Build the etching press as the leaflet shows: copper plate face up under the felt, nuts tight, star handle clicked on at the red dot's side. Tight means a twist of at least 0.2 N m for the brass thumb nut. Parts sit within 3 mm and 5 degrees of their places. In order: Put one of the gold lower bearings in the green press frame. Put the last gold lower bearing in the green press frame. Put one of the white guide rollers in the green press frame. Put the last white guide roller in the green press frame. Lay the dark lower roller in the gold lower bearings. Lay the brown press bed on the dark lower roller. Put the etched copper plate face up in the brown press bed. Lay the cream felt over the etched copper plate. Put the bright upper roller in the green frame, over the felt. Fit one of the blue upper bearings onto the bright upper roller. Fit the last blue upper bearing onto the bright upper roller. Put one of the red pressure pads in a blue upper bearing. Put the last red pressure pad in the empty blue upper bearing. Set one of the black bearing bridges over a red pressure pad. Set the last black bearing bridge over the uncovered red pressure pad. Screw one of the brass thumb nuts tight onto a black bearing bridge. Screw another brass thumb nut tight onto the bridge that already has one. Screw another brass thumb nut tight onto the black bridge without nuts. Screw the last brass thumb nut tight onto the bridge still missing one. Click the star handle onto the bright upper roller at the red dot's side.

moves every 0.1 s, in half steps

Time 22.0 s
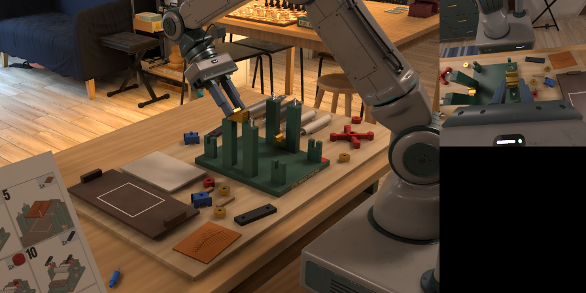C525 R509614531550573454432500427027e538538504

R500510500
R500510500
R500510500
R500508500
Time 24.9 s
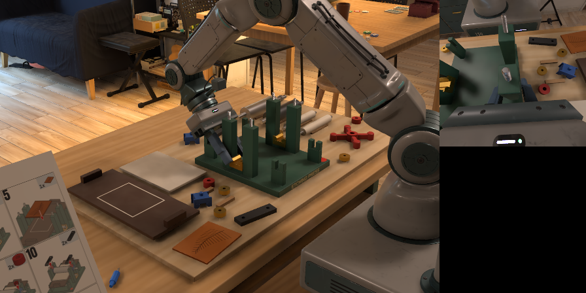C525 R509642531551573454432500426036e528548509

hold
hold
hold
R500478500
R500452498
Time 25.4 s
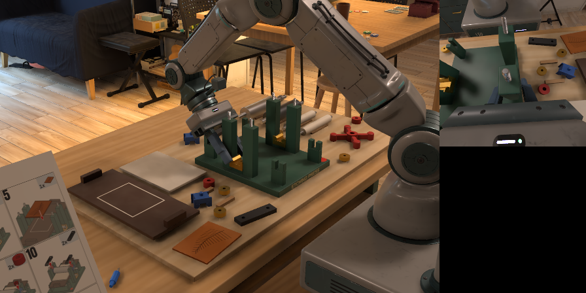C525 R508641531551573454432500426036e529547508

R502426498
R502414498
R502408500500500500500e535464478
R502406500
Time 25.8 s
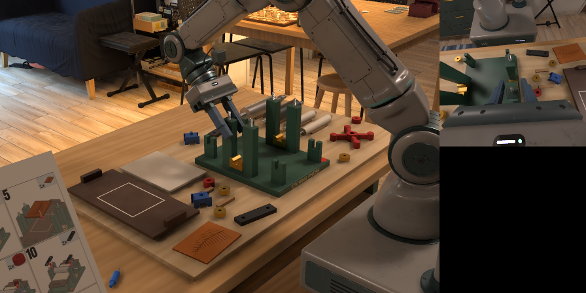C525 R509624531550573454432500427036e535540505

R503410504500498502500
R510416512499494506500
R530446544496480521500
R550476577492464536500
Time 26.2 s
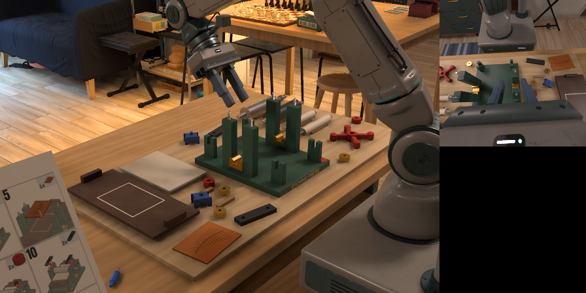C525 R511608534548576456437496423036e543534503

R564502603491450544500
R568510610494444548500
R570514612496440547500
R570514614498438547500
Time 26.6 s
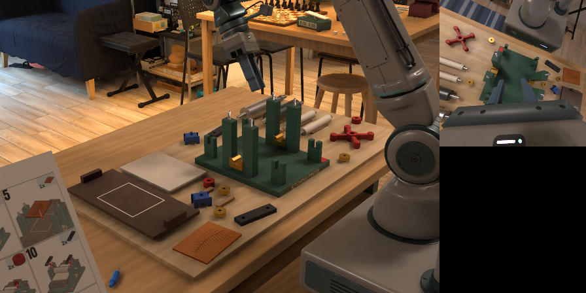C525 R522608552537586465467477408036e554530509

R571516616501436542500
R570514614505434542500
R570520614509434539500
R570526614510434537500
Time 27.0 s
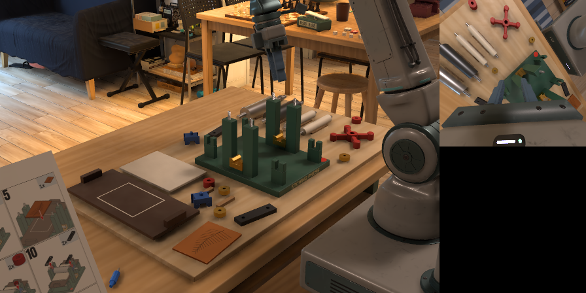C525 R538611578520596481524476406036e564528515

R563542609511436531500e528506534
R558554600513442528500e523510539
R548566581514452522500
R539572562513462516500
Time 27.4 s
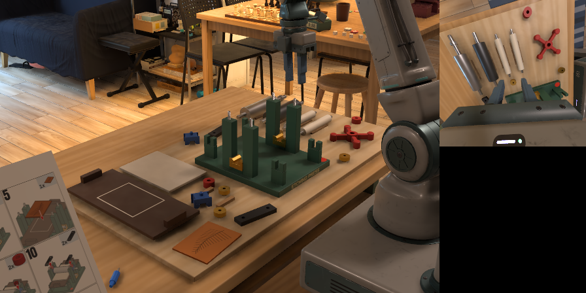C525 R549619596507599492559490420036e569531523

R526582544510472510500
R516586532507480507500
R509580519503490506500
R504562510502496502500
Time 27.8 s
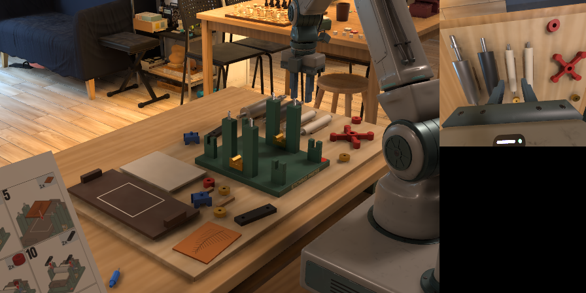C525 R554635604501600498573498432036e570535532

R501536504
hold
hold
hold
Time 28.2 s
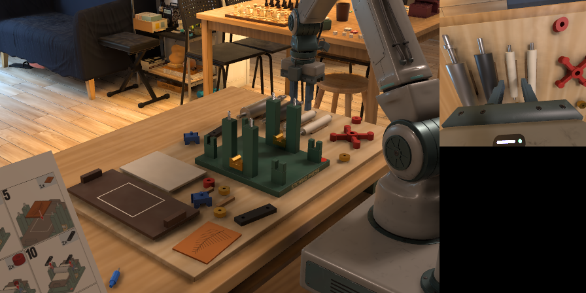C525 R554641605500600499574499432036e569536533

R500520502500498502500
R503538504
R503546504
R500540500
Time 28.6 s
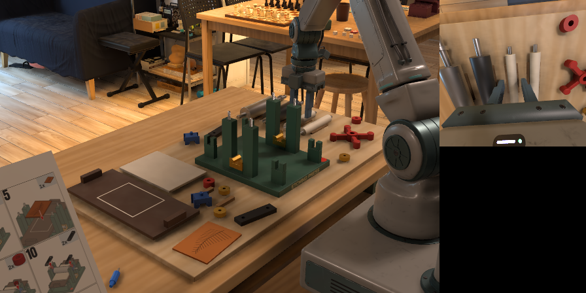C525 R555646606499600499574500433036e569538536

R498530498
R500522498
hold
hold
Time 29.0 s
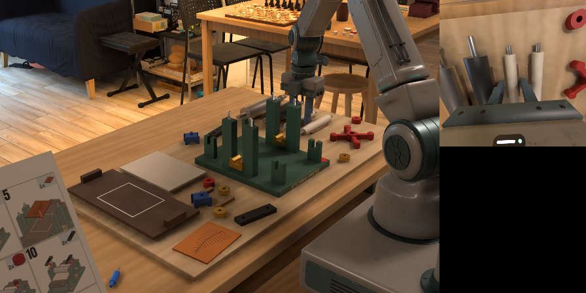C525 R554651605499600499574500433036e568540538

hold
R500502502500500500464
hold
hold
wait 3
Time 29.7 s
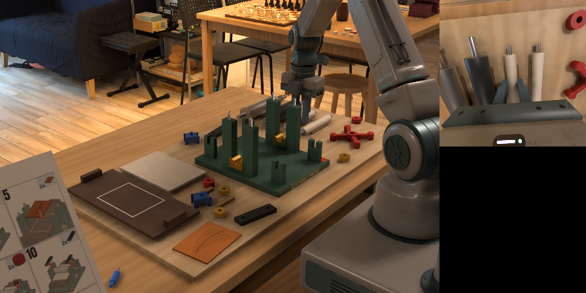C525 R554651606499600499574500433021e568540538

R500478500
R500452498
R490426490
R478422477
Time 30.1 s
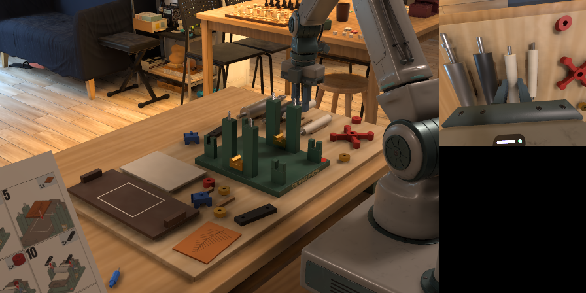C525 R553640605499600499574500433021e569537534

R457426463
R440440447
R421460428
R409474416e481476438
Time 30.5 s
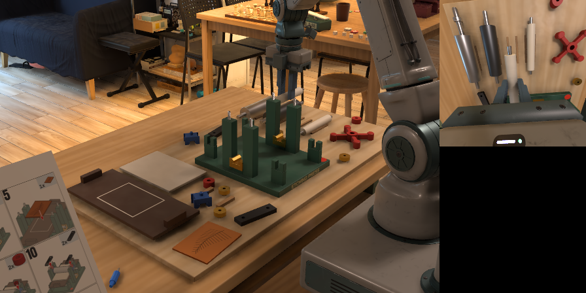C525 R540629593499600499574500433021e569530523

R403486409
R401494407
R401500409
R401500409
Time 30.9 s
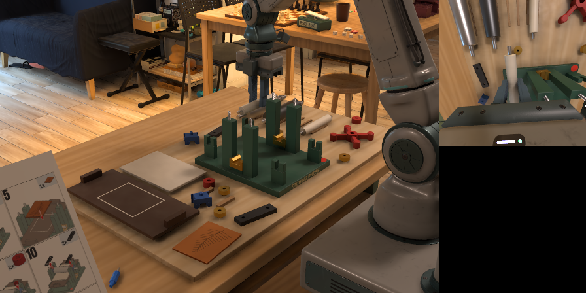C525 R521627575500600499574500433021e565527513

R406504415
R418510423
R442522447
R469530471
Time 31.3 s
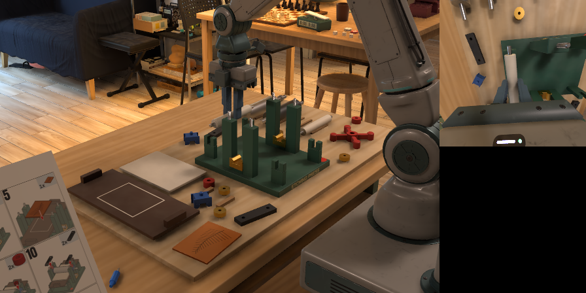C525 R506630561500600499574500433021e560527508

R490524490
hold
hold
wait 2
R500504502
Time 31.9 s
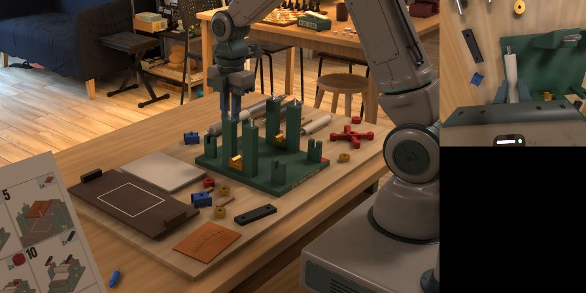C525 R506632561500600499574500433021e559528509

R498508502498498500500
R498512502
R500512500
R500512500
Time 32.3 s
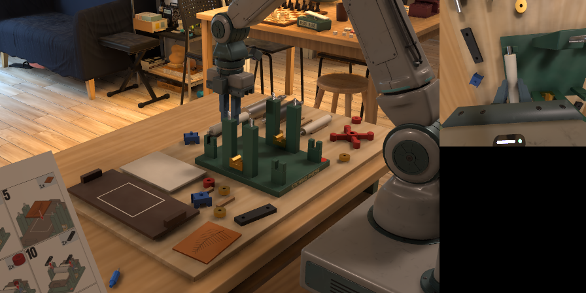C525 R505634561499600498575499434021e558529510

R500512500
R500514500
R502514500
hold
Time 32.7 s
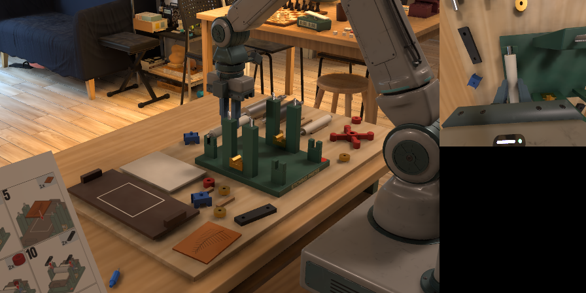C525 R505636561499600498575499434021e557529510

hold
R500502500
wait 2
R500510500
R500516500
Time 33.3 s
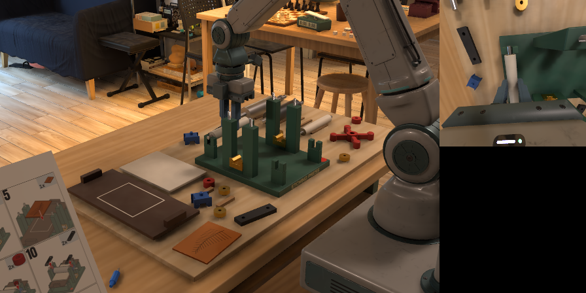C525 R505637561499600498575499434021e557529511

R500520500
R500518500
R500514500
R500510500
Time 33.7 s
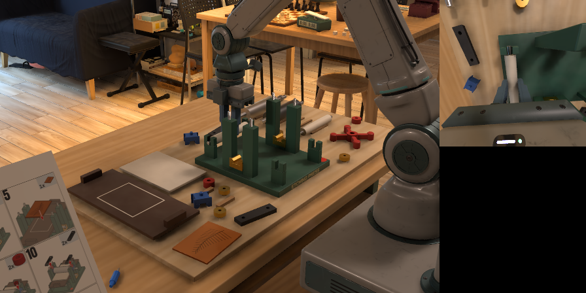C525 R505640561500600498575499434021e556530512

hold
hold
R500504500498500500510
hold
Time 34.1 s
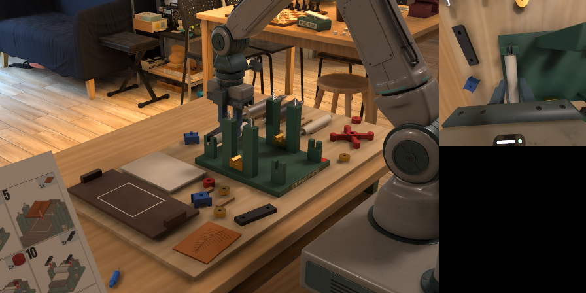C525 R505640561500600498575499434031e555530512

hold
hold
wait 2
R502480500
R502460500
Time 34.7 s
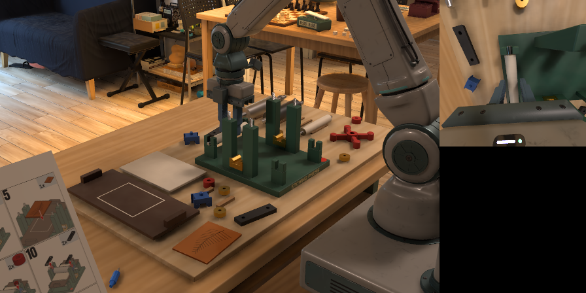C525 R506638561500600498575499434031e556530512

R500452500
R500464500
R498482502
hold
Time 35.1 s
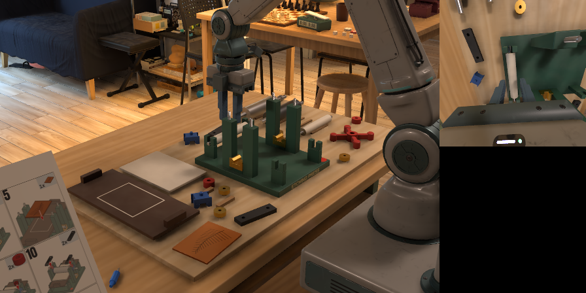C525 R505631561499600498575499434031e559528509

R500502500
hold
hold
R500498500
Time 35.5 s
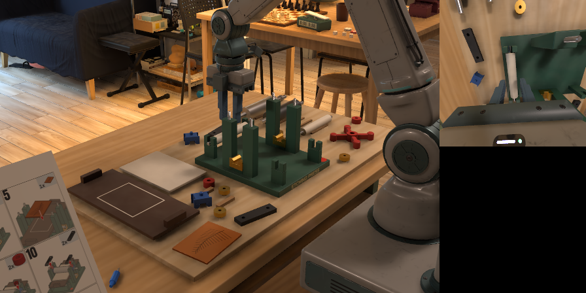C525 R505631561500600498575499434031e559528509

R500488500e499484492
R500472500e499466492
R500456500e501452494
R500446500e507450495
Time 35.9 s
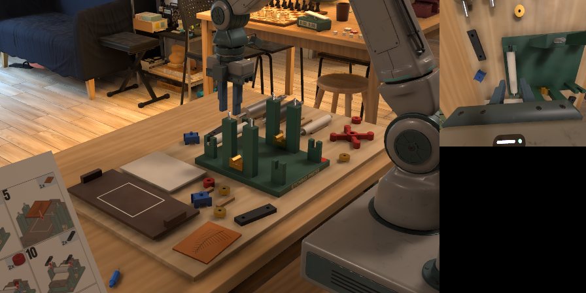C525 R506624561499600498575499434031e558523509

R500448500e507452495
R500456500e504454497
R500460502e502454498
R500458500e502454498
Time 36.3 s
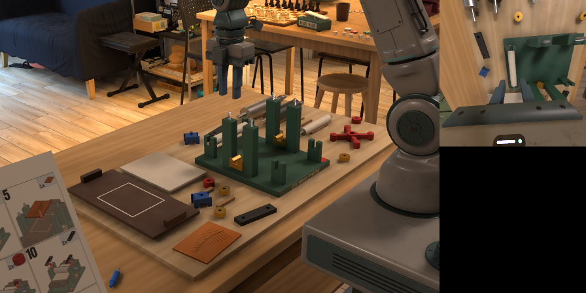C525 R505615561500600498575499434031e559514508

R500458500e504454497
R500460500e504454497
R500464500e502454500
R500472500e498458500
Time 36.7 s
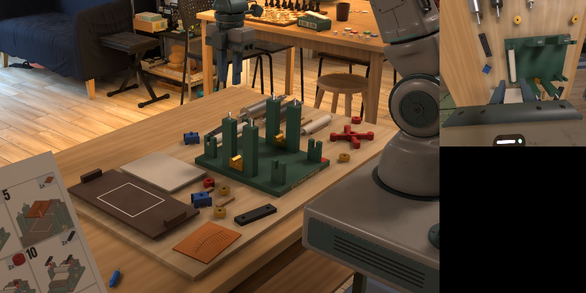C525 R505606561499600498575499434031e559505508

Re500474500
hold
hold
hold
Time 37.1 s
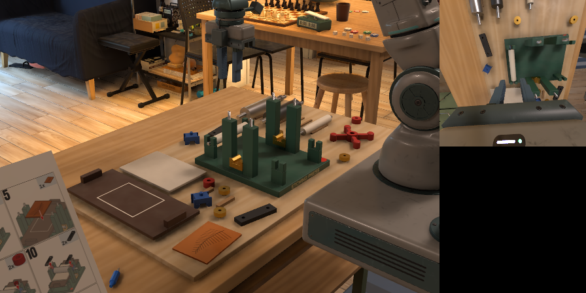C525 R505605561500600498575499434031e558502509

hold
hold
B496500500
B483500500
B468500500
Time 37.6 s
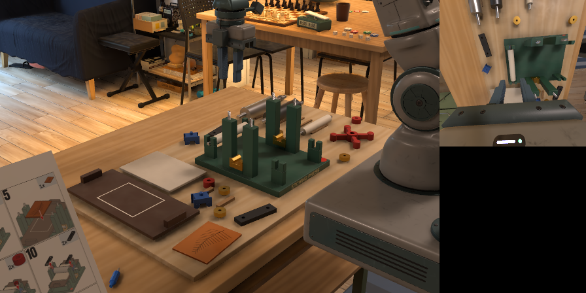C525 R507606560500600498575499434031e560502507

B457500500
B457500501
B468500501
B485500500
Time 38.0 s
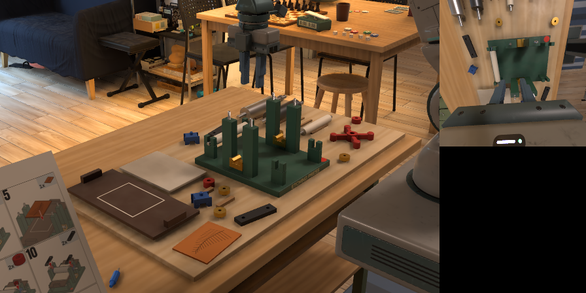C525 R519605548499600498575499434031e571502496

hold
hold
hold
hold
